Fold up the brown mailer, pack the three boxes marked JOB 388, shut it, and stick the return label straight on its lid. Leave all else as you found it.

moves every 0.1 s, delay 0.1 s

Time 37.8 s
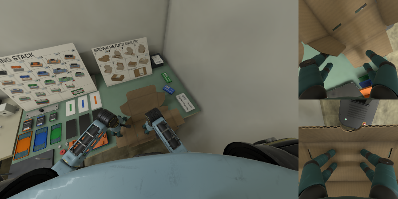C559 R508678300500600500406500466058t519463631i519536631m481538631r481463631e552617237 L460671299506599510477511403081t518549631i519451631m481452632r481548632e418613228 E493559

Rm500500501 L528491498
Rr500496501 L528494504
L528498509
Ri500506500 L526501512
Rr500496500 L519502510
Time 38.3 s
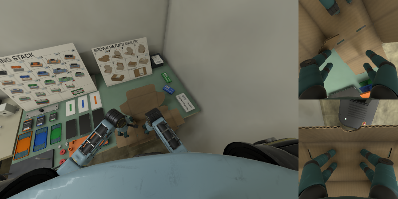C559 R508678300500600500406500466058t519463631i519536631m481537631r481463631e552617237 L469669300506599510477511403080t518549631i519453631m481452632r481548632e423615231 E493559

L510499505i500498499
L499485495
Rt499501501m500501500 L492470484
Ri500500501 L487465469i500498500
Ri500497500 L487469456i500498500
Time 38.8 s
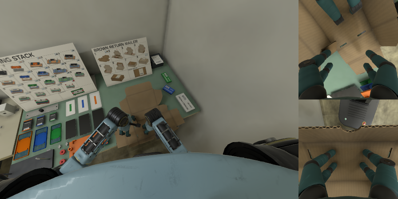C559 R508678300500600500406500466063t519463631i519542631m481537631r481462631e551617237 L471664299506599510477511403081t518549631i519452631m481452632r481548632e425616232 E493559

Rt500502500i500499500m500499500r500500501 L488480444499501500500i500499500
Rt500505499i500493499m500493499r500508499 L490490435498503499500
Rt500509499i500487499m500487498r500515498 L494499431496507498500
Rt500512498i500482498m500482497r500520497 L498506430494511496500
Rt500507499i500485499m500487499r500515498 L501514434492514495500
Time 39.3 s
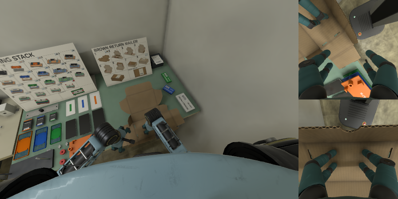C559 R508679300500600500406500466056t518466631i519538631m481532630r481466631e551617238 L467658276508599508473510404082t518549631i519451631m481452632r481548632e415610216 E493559

Rt500502500i500489499m500498500r500505500 L503523441491515495500
Rt500497501i500494500m500505501r500497501 L503535459493511496500
Rt500496501i500497500m500508501r500494501 L504543479
Rt500495501i500500501m500508501r500492501 L503535502
Rt500495501i500501501m500507501r500492501 L502520518
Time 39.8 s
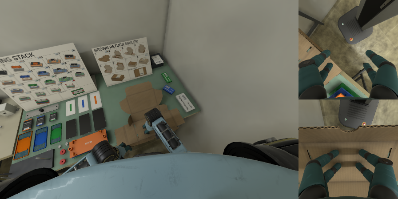C559 R508679300500600500406500466045t518471630i519532630m481528630r481473630e552617238 L468672258514599498459504409082t518549631i519451631m481452632r481548632e408602207 E493559

Rt500494501i500502501m500506501r500493501 L501506527
Ri500502501m500505501 L502498531i500501501
Ri500503501m500505501r500495501 L504495531
Rt500495501 L508492530
L512492527i500497500
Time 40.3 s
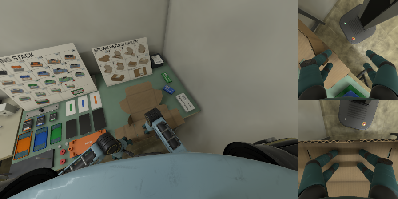C559 R508679300500600500406500466048t518468630i519533630m481531630r481469630e552617238 L469672269514599498459504409079t518549631i519454632m481452632r481548632e412607213 E493559

Rm500505501r500496501 L517492525
L522495520i500496499
L526497516i500496499
L528500510i500496499
L529502505i500496499
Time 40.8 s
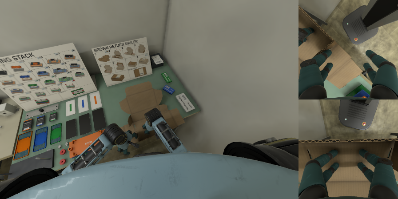C559 R508679300500600500406500466049t518468631i519533631m481531631r481468631e551617238 L477670277514599498459504409080t518549631i519452631m481452632r481548632e419613220 E493559

L522502502i500496499
hold
hold
hold
hold
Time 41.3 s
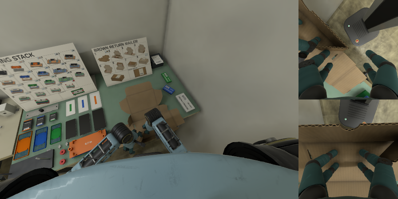C559 R508679300500600500406500466049t518468631i519533631m481532631r481468631e551617237 L482671277514599498459504409083t518549631i519449631m481452632r481548632e423614222 E493559

L491490501i500500501
L481480500501501500500
L476468496504505502500i500501501
L476465489508510504500
L477477481515519509500i500502500
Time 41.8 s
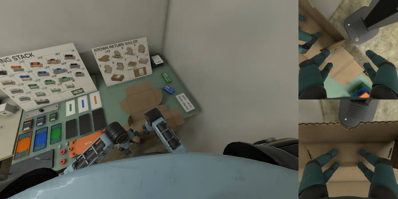C559 R508679300500600500406500466049t518468631i519533631m481532631r481468631e551617237 L475663276513599501455507411083t518549631i519450631m481452632r481548632e417612220 E493559

L478494473522526513500
L479510470528532516500
L480521470530534517500
L484534474531534519500
L489545479531531521500
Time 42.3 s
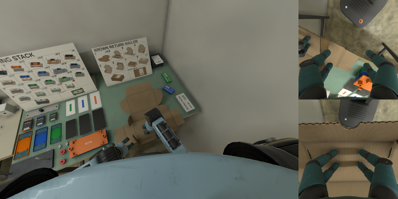C559 R508679300500600500406500466049t518468631i519533631m481532631r481468631e552617238 L466666266499594534422520440081t518549631i519451631m481452631r481548632e402600211 E493559

L495553486527525519500
L500558492520519515500
L503559499512511509500
L503556505
L500539514502502501500
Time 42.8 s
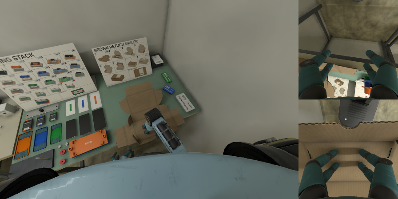C559 R508679300500600500406500466049t518468631i519533631m481532631r481468631e551617238 L465686264493581559407517466081t518549631i519451631m481452631r481548632e406602208 E493559

L496519522
L496496521
L499480515
L504470509
L510467508
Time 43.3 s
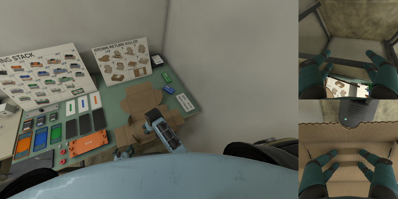C559 R508678300500600500406500466050t518467631i519533631m481532631r481468631e551617238 L464688270494580559407516468081t518549631i519451631m481452632r481548632e408604211 E493559

L517468509
L522471511m500498499
L527475512
L529480512m500497499
L523486510m500495499
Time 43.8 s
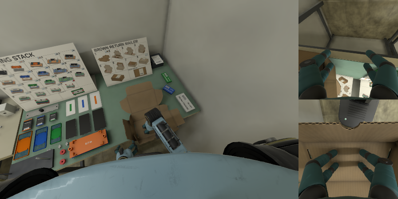C559 R508678300500600500406500466050t518467631i519533631m481532631r481467631e552617238 L471678273494580559407516468081t518549631i519451631m481455631r481548632e410605211 E493559

L513493506m500494499
L497500499m500494499
L485505492m500492499
L478504485
L477499479e477482494
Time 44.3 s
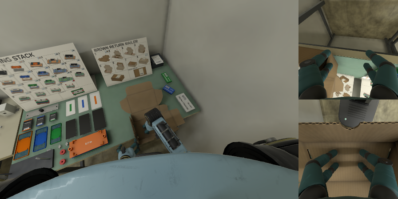C559 R508679300500600500406500466050t518467631i519533631m481532631r481467631e551617238 L471677272494580559407517467081t518549631i519451631m481450631r481548632e410605210 E493559

L482488474m500496500e477480492
L488480471
L494482478m500499500
L499488487m500503501
Lm500504501
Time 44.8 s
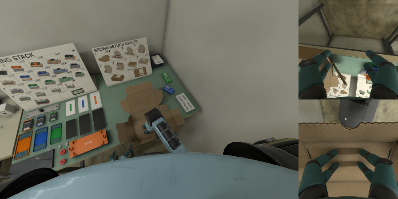C559 R508679300500600500406500466050t518467631i519533631m481532631r481467631e552617238 L466672263494580559407517467081t518549631i519451631m481447631r481548632e403599207 E493559

L501498499
L501500500
hold
R503502500t500496500i500503500r500496500 L504498501499500500500t500495500i500505500m500505500r500496500
R502486500t500493501i500506501m500507501r500493501 L517486506495501500500t500489500i500511500m500511500r500490500
R502467501t500489501i500511501m500512501r500488501 L533472511491501500500t500489500i500511500
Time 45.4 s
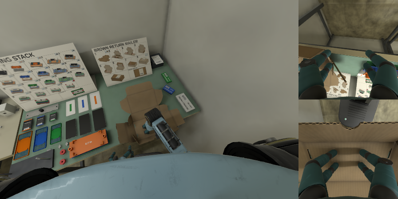C559 R509678300500600500406500466053t518465631i519534631m481533631r481466631e552617237 L466671262494581559407517467077t518547631i519453631m481452632r481547632e403598206 E493559

R503449505500501501500t500488500i500513500m500514500r500487500e494498499 L545461515488502500500t500489500i500511500m500511500r500490500
R509444509500503501500t500490500e492499503 L550458518486502500500t500488500i500512500m500511500r500489500
R523452521500509503500r500493499e494500508 L548463528483502500500t500490500i500511500m500511500r500489500
R537466532499516504500 L543471540481502499500t500495500i500505500m500505500r500495500
R549479542499521505500r500498500 L537482552478501498500t500497500i500505500m500506500r500494500
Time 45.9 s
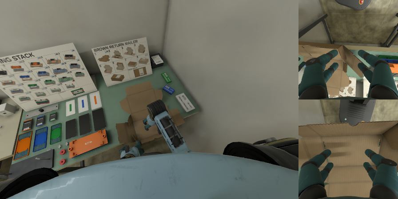C559 R512661304498600500404498471080t518451632i519547631m481548631r481453631e550617238 L483657270494590544406510466044t518529631i519469631m481468632r481531632e416608209 E493559

R555488547499524506500i500501500 L531491561476501497500t500497499i500504499m500504499r500495499
R557492549499525506500 L525501565474501496500t500492498i500511497m500511497r500489497
R557494550500526506500 L518511565475501496500t500499500i500501500m500502500r500499500
R552497552500531505500 L513525555478500496500r500501500
R546500556499537504500 L508539543484500496500t500504501m500497501
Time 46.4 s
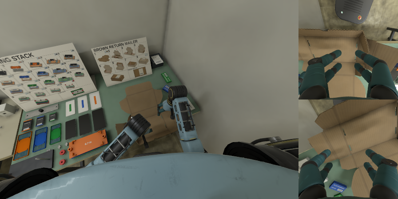C559 R535656324489599501401489508081t518451632i519548631m481548631r481451631e551618250 L493658295498600509406501465034t518525631i519475631m481475631r481525631e444618234 E493559

R535505560498544501500 L505549526490500497500
R525508560497546499500e487485553 L501553513
R514506544498535498500 L499548504
R506503525499521499500 L498540500
L498526498
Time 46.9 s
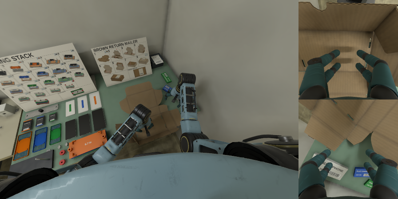C559 R545659344489599503418489556081t518451632i519548631m481548631r481451631e548613266 L495676301500600499406500465038t518527631i519473631m481473631r481527631e448617241 E493559

hold
hold
L499506498
hold
hold
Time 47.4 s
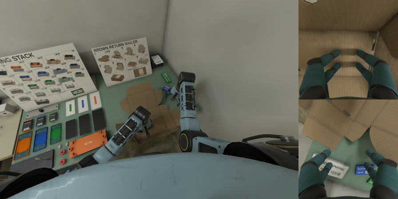C559 R545659346489599504419489558081t518451632i519548631m481548631r481451631e547613268 L495679302500600500406500465038t518527631i519473631m481473631r481527631e448618242 E493559

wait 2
Lm500499500r500500501
R500500500
hold
Lm500498501
hold
Li500499500
hold
Lt500499501
R499508499
R498523499
R498536499 Lr500500501
R498543499
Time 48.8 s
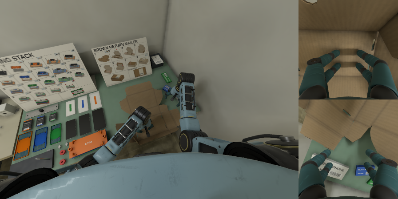C559 R545661346489599503419489558081t518451632i519548631m481548631r481451631e548613268 L495678302500600500406500465038t518527631i519473631m481473631r481527631e448618242 E493559

R498538493 Lm500498501
R499524483
R500510475
R501501470e504509470
R500497469e506508470 Lt501500499
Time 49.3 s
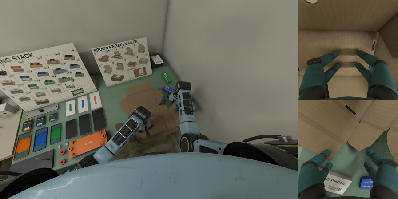C559 R544674341489599504419489558082t518451632i519549631m481548631r481451631e549615261 L495678302500600500406500465038t518527632i519473631m481473631r481527631e448618242 E493559

R498494470 Lm500497500
R493492472
R488489475e498502476
R482489478e501502480 Lt499500500
R478491482i500499501e502502484
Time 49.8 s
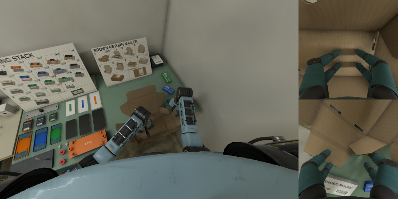C559 R543671331489599504420489558082t518451632i519549631m481548631r481451631e549617252 L495678302500600500406500465038t519527631i519473631m481473631r481527631e448618242 E493559

R474496486e502501489 Li500501500
R472500490e503501494
R475502493i500501500e504501497
R484502496500500500500e504501499
R497493496i500503499 Li500501501
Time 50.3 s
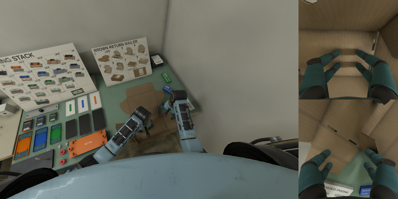C559 R534670326490599504419489558079t518451632i519546632m481548631r481451631e550618248 L495678302500600500406500465038t518527631i519473631m481473631r481527631e448618242 E493559

R511476495 Lm500498501
R524465488i500503499
R535465478 L499506498500500500500r500499500
R544474467
R549486457498499500500i500500501
